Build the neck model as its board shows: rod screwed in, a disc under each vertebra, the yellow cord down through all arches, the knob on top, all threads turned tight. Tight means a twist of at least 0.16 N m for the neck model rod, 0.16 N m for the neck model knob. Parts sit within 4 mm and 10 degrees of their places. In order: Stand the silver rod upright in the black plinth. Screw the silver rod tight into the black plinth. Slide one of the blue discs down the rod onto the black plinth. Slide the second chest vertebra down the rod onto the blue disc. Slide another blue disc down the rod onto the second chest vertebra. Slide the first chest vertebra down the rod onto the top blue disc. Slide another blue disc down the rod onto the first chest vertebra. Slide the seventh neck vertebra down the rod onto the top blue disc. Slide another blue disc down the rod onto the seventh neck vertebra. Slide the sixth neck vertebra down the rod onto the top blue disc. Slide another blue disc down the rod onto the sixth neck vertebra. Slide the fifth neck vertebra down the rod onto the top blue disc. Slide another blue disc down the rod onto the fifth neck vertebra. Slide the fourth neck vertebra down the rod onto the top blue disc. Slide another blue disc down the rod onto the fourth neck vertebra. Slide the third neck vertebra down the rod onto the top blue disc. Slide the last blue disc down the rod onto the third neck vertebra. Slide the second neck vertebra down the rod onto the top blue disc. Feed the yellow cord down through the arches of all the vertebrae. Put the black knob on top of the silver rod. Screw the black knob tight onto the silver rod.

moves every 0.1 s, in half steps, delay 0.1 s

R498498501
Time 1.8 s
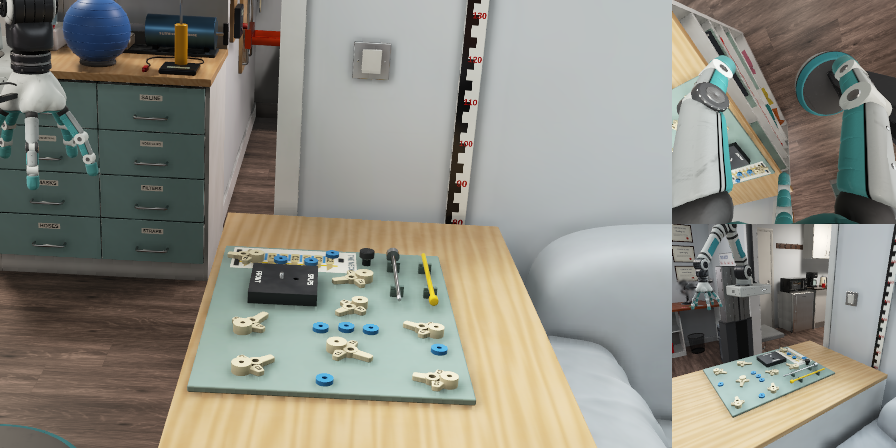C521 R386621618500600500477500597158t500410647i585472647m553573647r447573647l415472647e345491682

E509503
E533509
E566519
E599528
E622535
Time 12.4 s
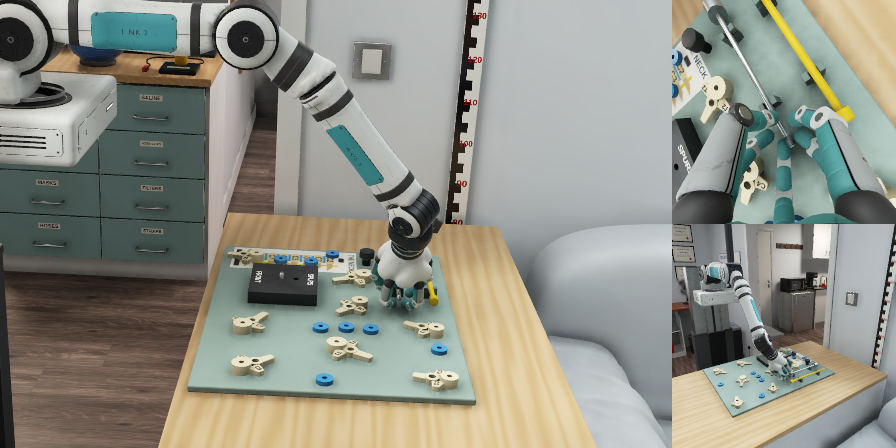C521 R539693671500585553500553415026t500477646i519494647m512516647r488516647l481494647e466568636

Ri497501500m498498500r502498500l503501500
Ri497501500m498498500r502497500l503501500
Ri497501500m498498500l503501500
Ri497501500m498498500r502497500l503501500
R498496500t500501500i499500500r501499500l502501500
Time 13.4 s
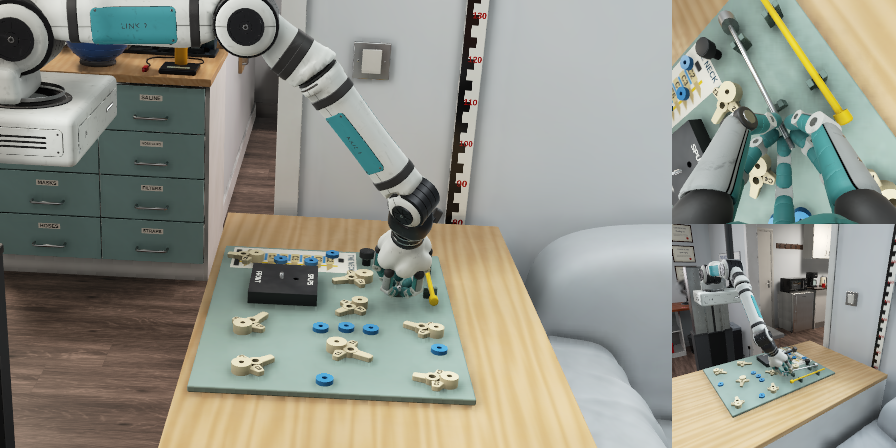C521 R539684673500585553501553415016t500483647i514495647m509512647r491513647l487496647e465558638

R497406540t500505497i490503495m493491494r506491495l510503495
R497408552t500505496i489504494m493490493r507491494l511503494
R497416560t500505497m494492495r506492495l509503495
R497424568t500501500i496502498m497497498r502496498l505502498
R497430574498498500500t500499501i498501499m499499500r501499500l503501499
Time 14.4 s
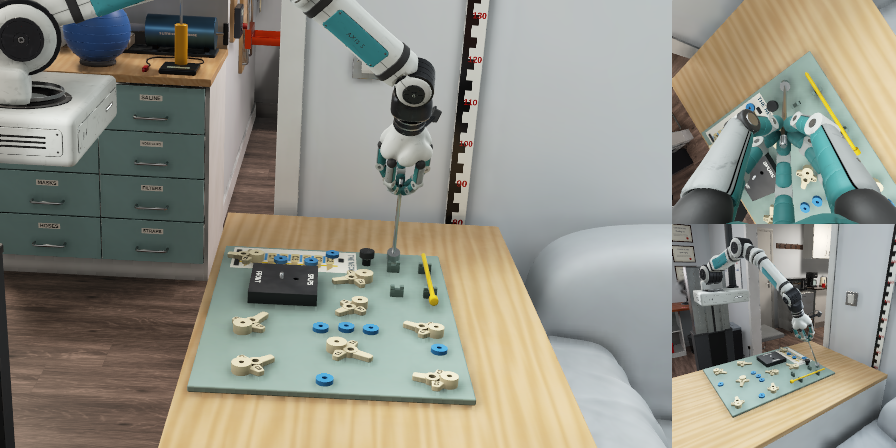C521 R538650711499594533501533406012t500485647i514496647m507511646r491511646l487496646e455541663

R499526580458500497500r500499500
R497540558466502498500i499500500m500499500r501499500
R495546540474502500500
R496542520484500500500i498500500l501500500
R496532508
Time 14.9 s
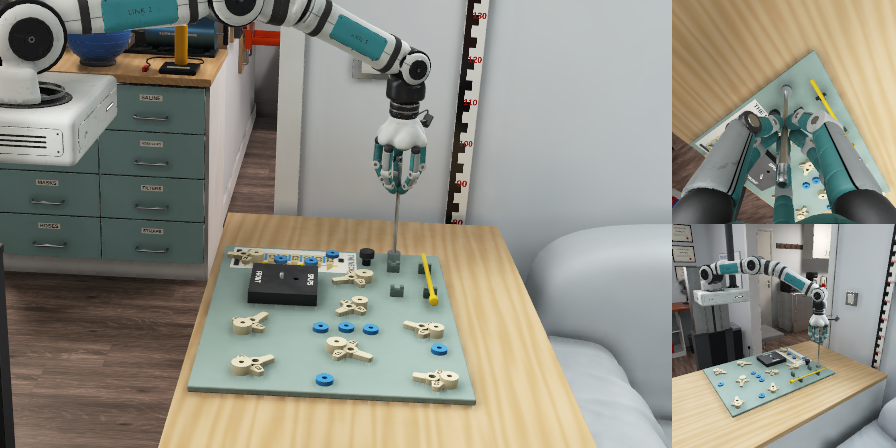C521 R538659728499600501501501400013t500485647i515495647m508512647r491512647l486496646e454566678

R498516500
hold
hold
hold
Rt500505500i497502500m498496500r503497500l503501501
Rt500506500i495502500m497495500r504496500l504501500
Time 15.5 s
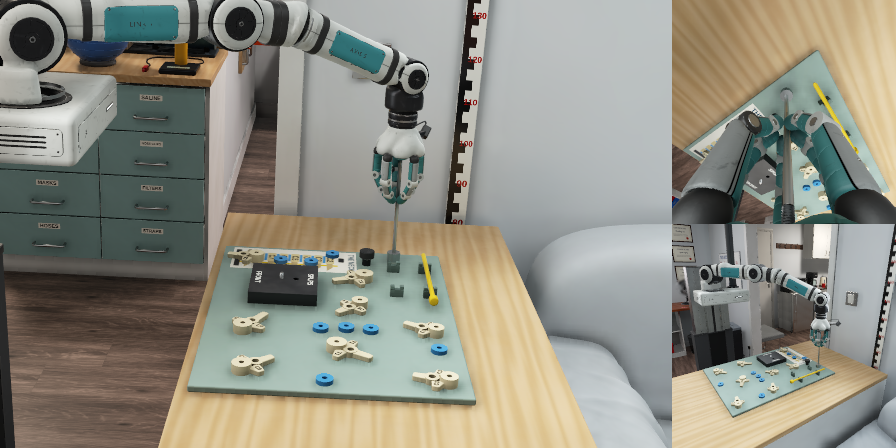C521 R538663729500600500501500400013t500485647i514495647m508512647r491512647l486496646e454569679

Rt500506500i495502500r504495500l505501500
Rt500507499i494502499m495494500r504495499l506502499
Rt500502499i494502501m499498499r505493501l507502500
Ri499500499r503495500l508503501
Rt500506497i493502496m495492495r505493495l507502498
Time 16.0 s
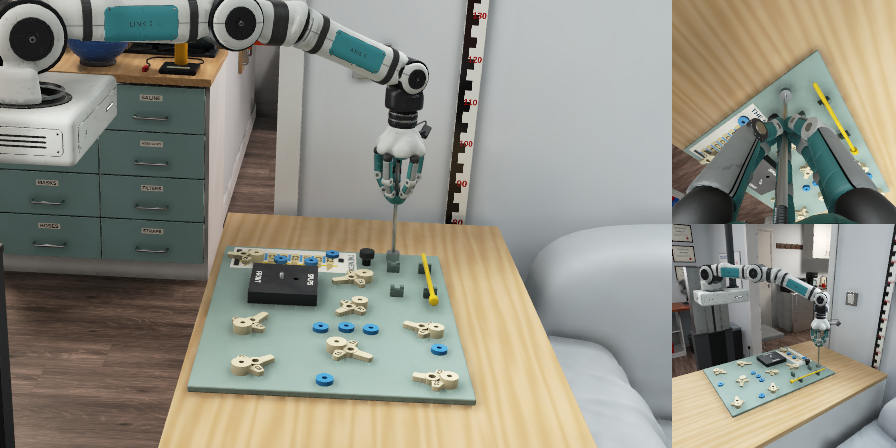C521 R538663729500600500501500400005t500490648i510497648m506509649r494509649l490497648e454569679

Rt500511494i487504490m490487491r508489489l511503491
Rt500512494i485505490r508488489l512504489
Ri486505491
Ri488504493r509489491
Rt500510495l512503492
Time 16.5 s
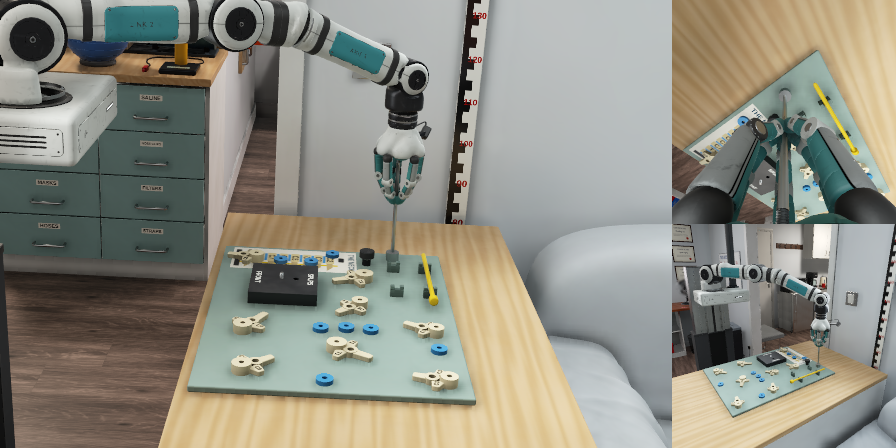C521 R538663729500600500501500400003t500491648i509497647m505508648r494508648l491497648e454569679

hold
Ri487504492m492487491r510488490
hold
Rt500511494i486504491m491486491l513504492
Ri486505491r510487490
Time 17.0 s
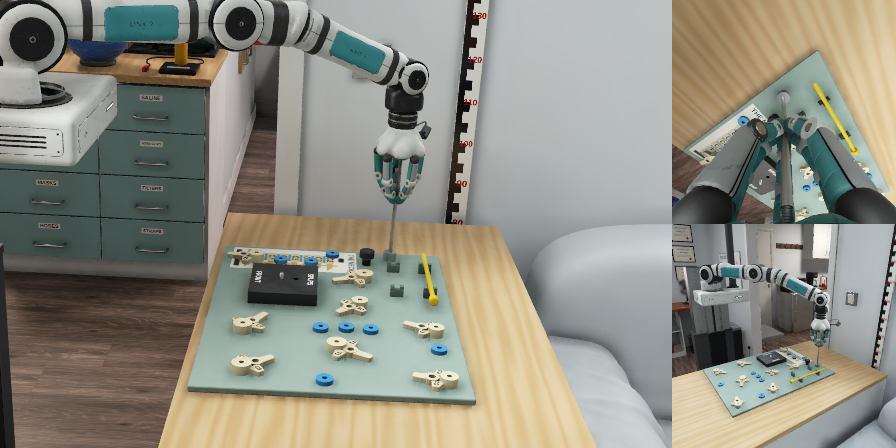C521 R538663729500600500501500400003t500491648i509497647m506508648r494508648l491497647e454569679

R496494498r511487490
Rm491486490l514504491
Rt500511493i485505490
Rt500512493m490485490r511486489
R496496496r512486489
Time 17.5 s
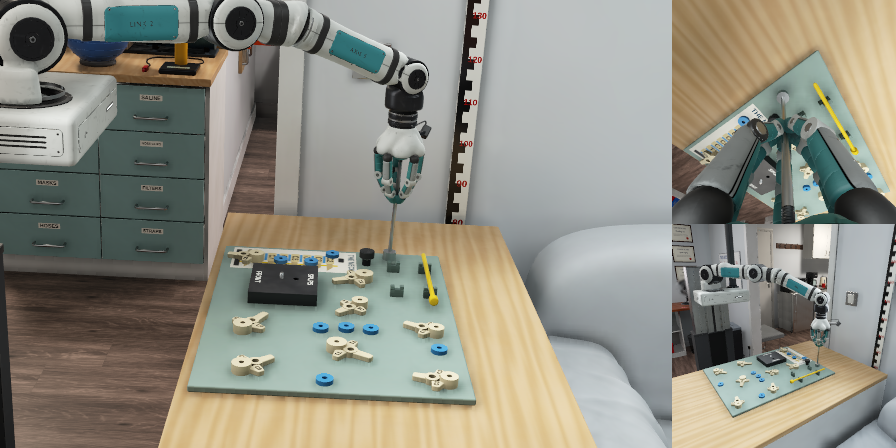C521 R538663729500600500501500400003t500492648i509497647m506508648r494508648l491497647e454569679

R496494496m490485489r512486488l515504490
R496480496i484505490m490484489r512485488
R496462496
R492448494500490500500t500513493i484506489m490484488
R484446490500476500500r513485488
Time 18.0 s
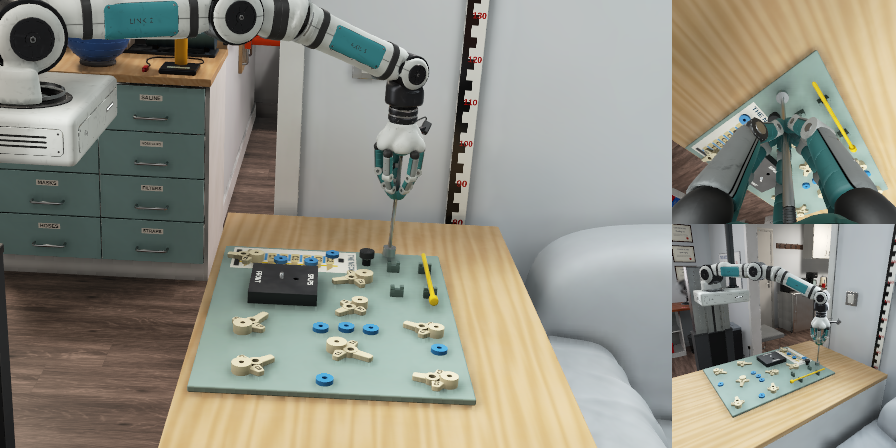C521 R538658728500600500502500400003t500492648i509497647m506508648r495508648l491497647e454563678

R472456480500446500500
R458468469500418500500
R453474463500404500500
R451474461500400500500
R451480461498396500500
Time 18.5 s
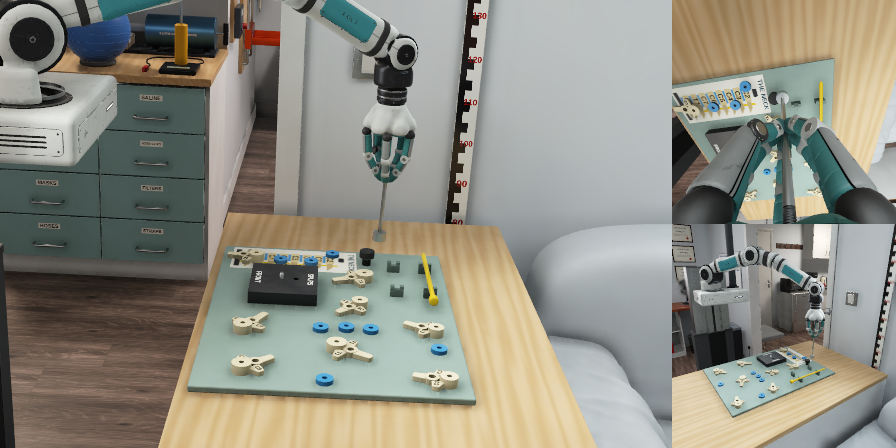C521 R531650723500600500554500416002t500492648i509497647m506508648r495508648l491497647e450543676

R451484463498396502500
R452488465500396502500
R454492465500396502500
R457496463500396500500
R457496463500396500500
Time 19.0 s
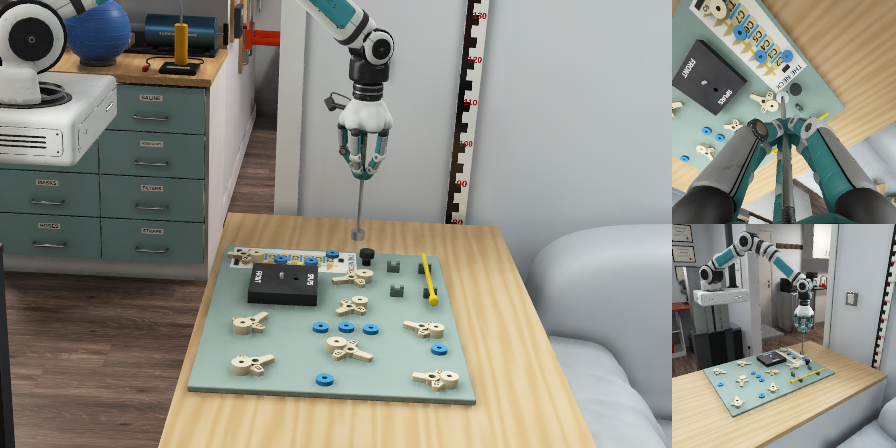C521 R517647713500600500600500507002t500492648i509497647m506508648r495508648l491497647e443525670

R457496463500398500500
R457496463500398502500
R457496463500396502500
R457496463500396500500
R457498461500396500500
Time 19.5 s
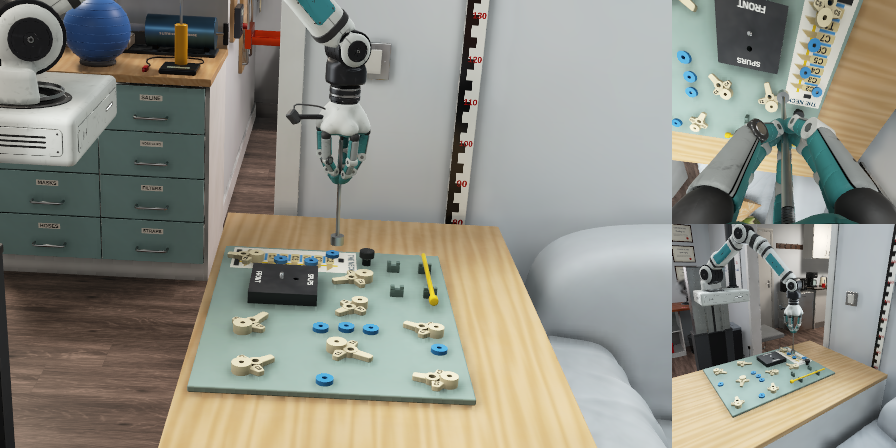C521 R506646703500600500552500586002t500492648i509497647m506508648r495508648l491497647e438515666

R459498461498396500500
R461496461500396500500
R461496461500396500500r513485487
R461496461500396500500
R461496461500398500500
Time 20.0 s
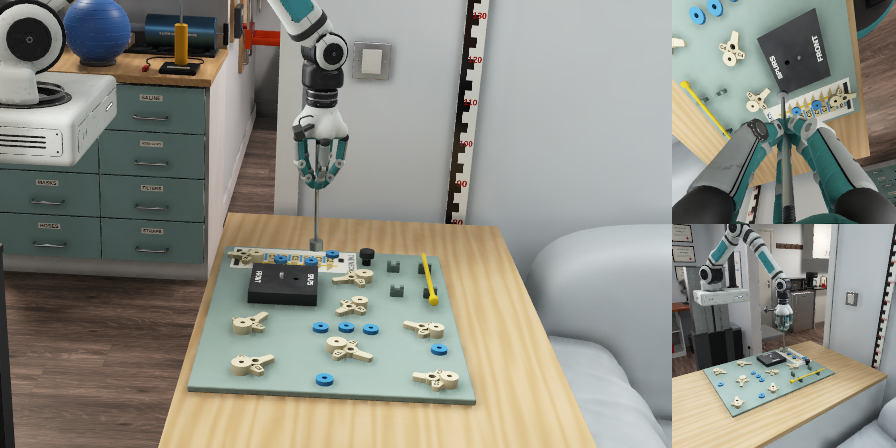C521 R495647693500600500459500591002t500492648i509497647m506508648r495508648l491497647e432508661

R463496463500398500500
R463498463498396500500
R464498465498398500500
R466504468500406502500
R472510474500418502500
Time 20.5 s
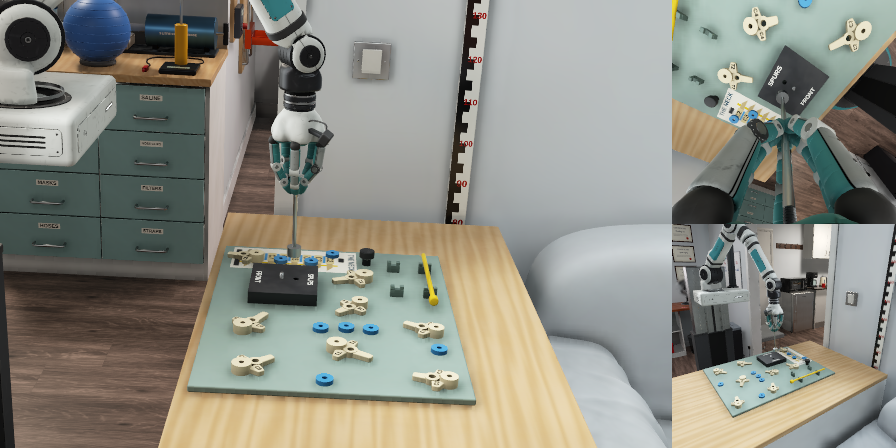C521 R486647684500600500402500520002t500492648i509497647m506508648r495508648l491497647e428504657

R480514482500440500500
R488516490500464500500
R494516494500484500500
R498512496
R498506498
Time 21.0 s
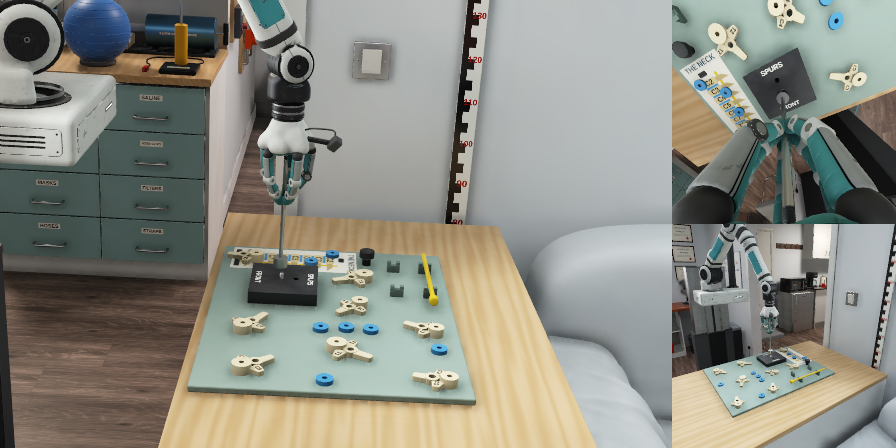C521 R482651681500600499402500481002t500492648i509497647m506508648r495508648l491497647e430505657

hold
hold
Rt501513492i484507489m490484489l514504491
hold
hold
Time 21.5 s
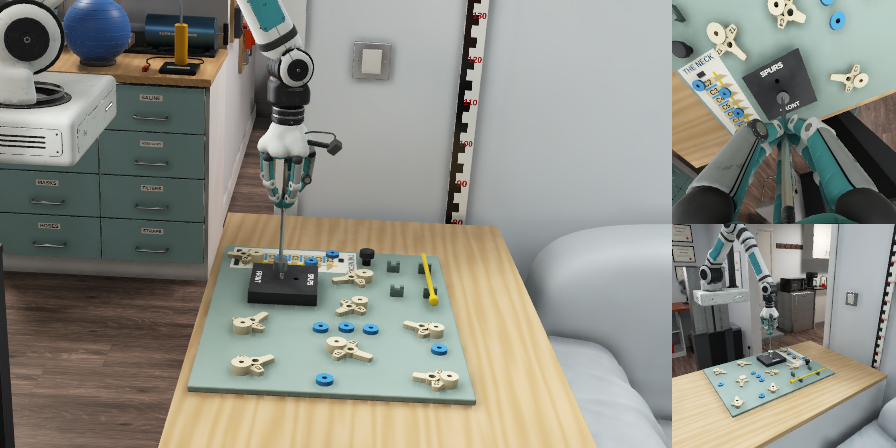C521 R482652681500600499402500481002t500492648i509497647m506508648r495508648l491498647e430505657

hold
hold
R498498498
Rt501512493
Rt501512493
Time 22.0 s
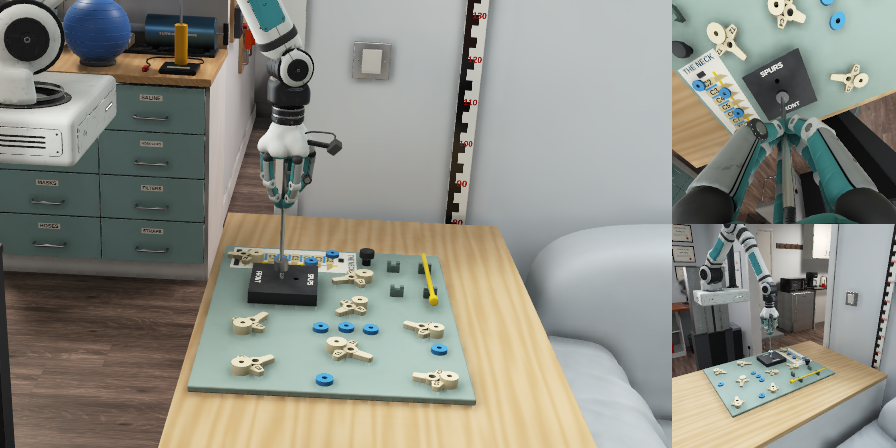C521 R482652681500600499402500481002t500492647i509498647m506508648r495508648l491498647e430505657

R498498498t501512493
Rt501512493
Rt501512493r514484486
R500498498
R500500498
R500500496
R500500496
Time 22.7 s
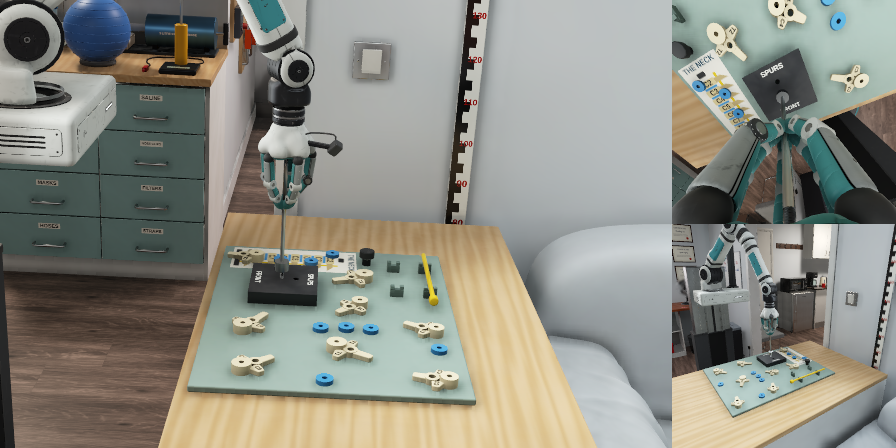C521 R483652681500600499402500481002t500492647i509498647m506508648r495508648l491498647e431505658

R500500498
R498502498t501512493l513503492
R498502498t501512493
R498504498t501512493
R498504498t501512493m489484488
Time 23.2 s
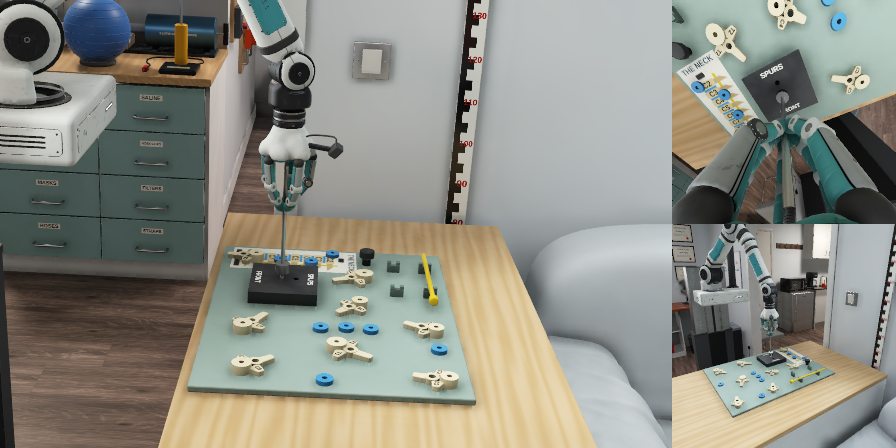C521 R483654681500600499402500481002t500492647i509498647m506508648r495508648l491498647e431506658

R498504498t501512493i483506489
Rt501512493
Rt501512493
Rt501512493
Rt501512493
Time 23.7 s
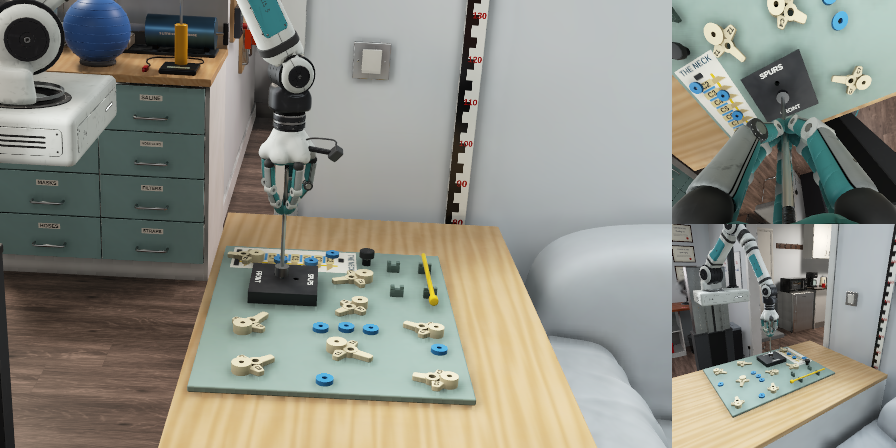C521 R483655681500600499402500481002t500492647i509497647m506508648r495508648l491498647e432507658

Rt501512493
R498498500t501512493
R498500502t501512493
R496502502t501512493
R496502502t502512493
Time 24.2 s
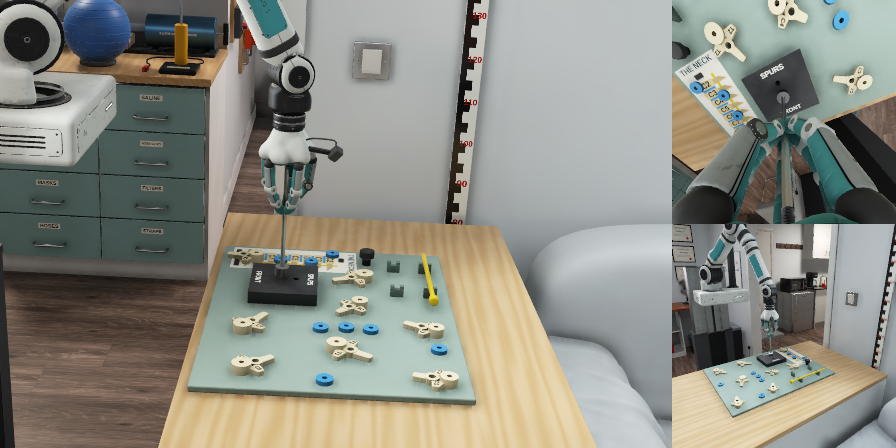C521 R483655681500600499402500481002t500492647i509497647m505508648r495508648l491498647e432507659

Rt501512493i483507488
R498500498t501512493
Rt502512493
Rt502512493m490484489
R498500498500502500500t502512493
R498500498500516500500t502512493
R496500500502534500500t502512493
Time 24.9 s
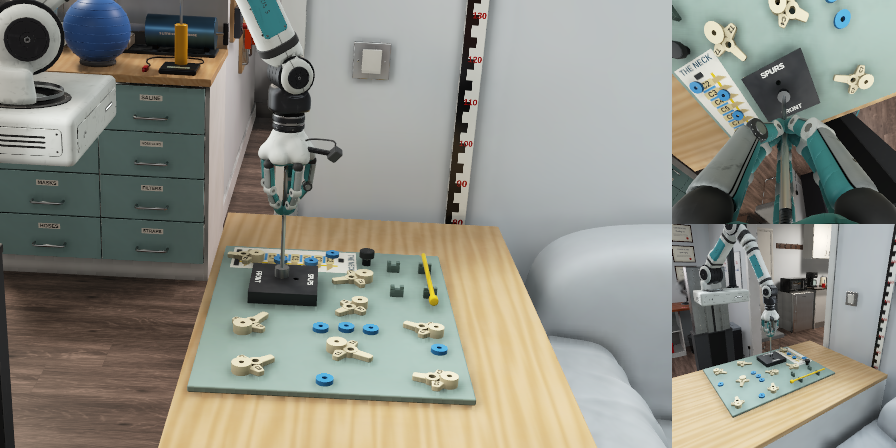C521 R483656682500600499401500483002t500492647i509498647m506508648r495508648l491497647e432507659

R496500500502556500500t502512493l513503492
R496500498500574500500t502512493
R494500500500590500500t502512493m488485489
R494500500500600500500t502512493
R494500500500604500500t502513493r512484487
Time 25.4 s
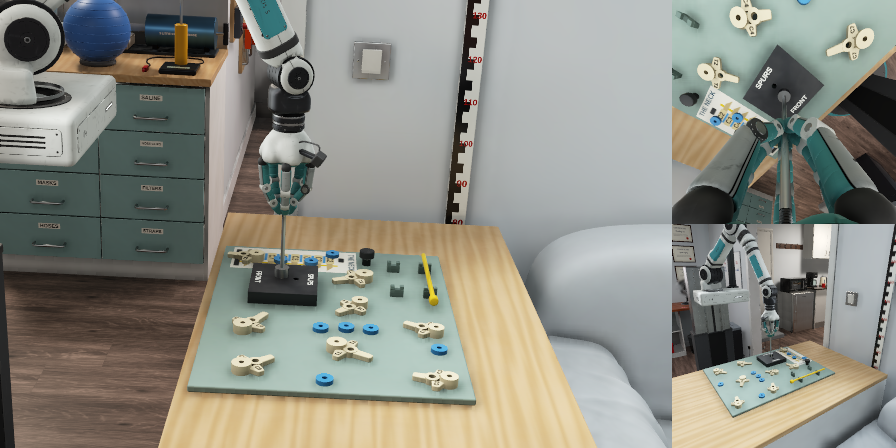C521 R483656682500600500411500545002t500491648i509496647m506507648r496508647l491498647e432507659

R494500500500604500500t502513493
R496500500500604500500t502513493l512502493
R496500500500606500500t502513493
R496500500500606500500t502513492
R496500500500606500500t502513492i484509488
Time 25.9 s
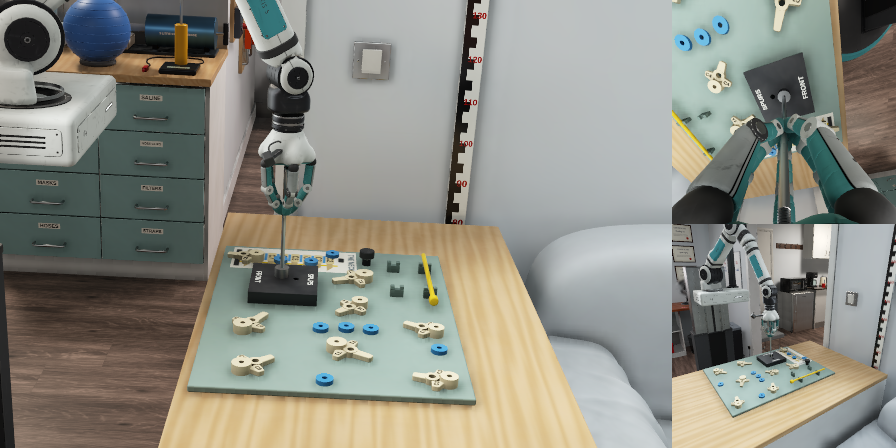C521 R483656682500600500487500599002t500491648i509496647m506507648r495508647l491497647e432507659

R496500500500604500500t502513492
R496500500500604500500t502513492
R496500500502606500500t502513493r512484487l513503492
R496500500502606500500t502513493
R496500500500606500500t502513493m489486489l514502492
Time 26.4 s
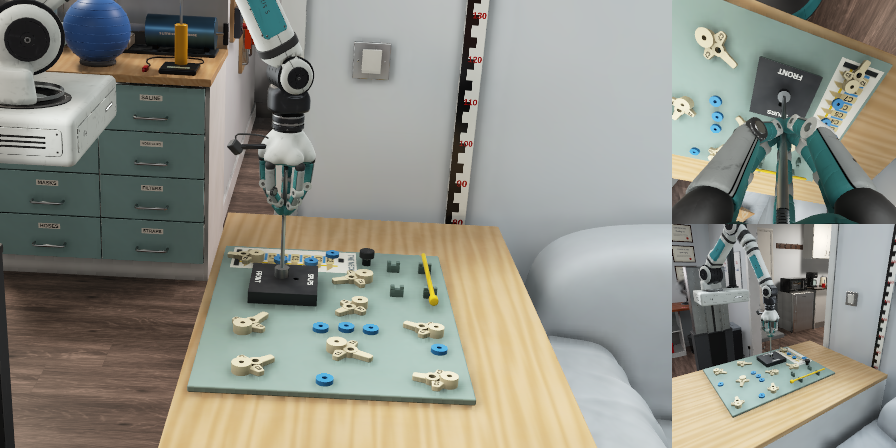C521 R483656682500600500567500574002t500491648i508497647m505507648r495508648l491497647e432507659

R496500500500604500500t502513492r513484486
R496500500500604500500t502513493
R496500500500606500500t502513493r513483486
R496500500500606500500t502513493
R496500498500606500500t502513493
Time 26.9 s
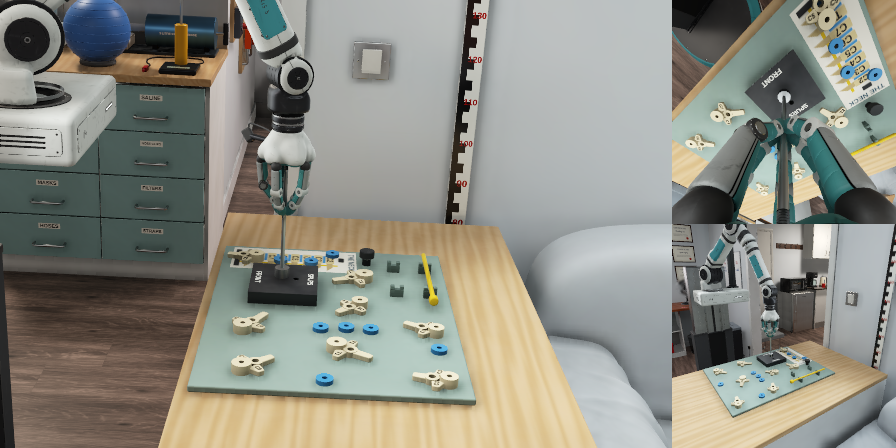C521 R483656682500600500597500477002t500492648i508497646m505508648r495508648l491497647e432507659

R496500498500604498500t502512493
R496500500500604498500t502512493i485508490
R496500500500606500500t502512493
R496500498502606500500t502512493
R496500498502604500500t502512493i484508489
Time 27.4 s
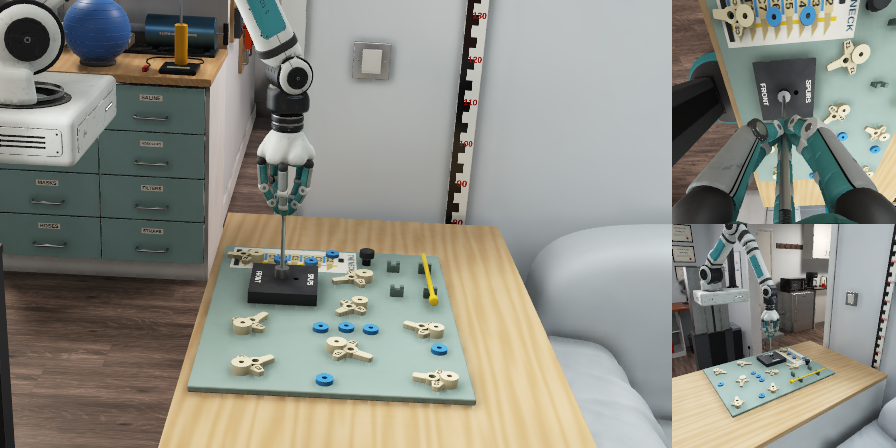C521 R483656682500600499545499410002t500492648i509498647m506508648r495509648l491498647e432507659

R496500498500604500500t502512493
R496500498500606500500t502512493
R496500498500606500500t502512493
R496500498500596500500t502512493m488485489
R496500500500580500500t502513493
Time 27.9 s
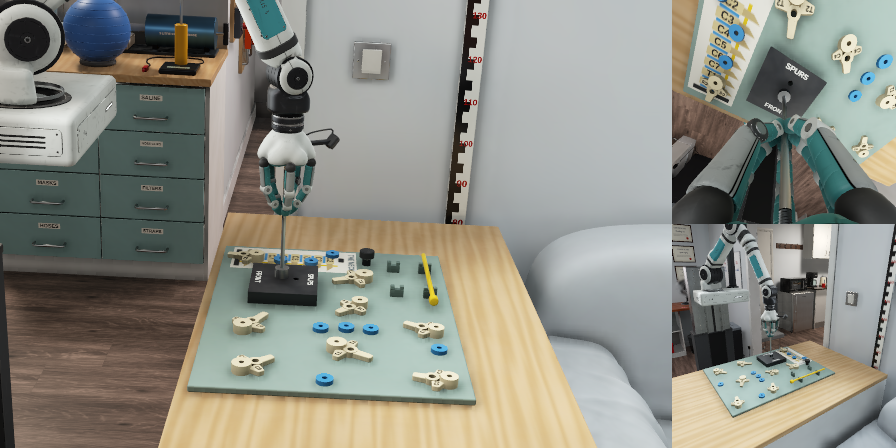C521 R483656682500600500444500417002t500492648i509497647m506508648r495508648l491498647e432507659

R494500500500554500500t502513493
R494500498500524500500t502512493i484508489
Rt502513492r512482486
Rt502513492
R498498498500500500500t502513492
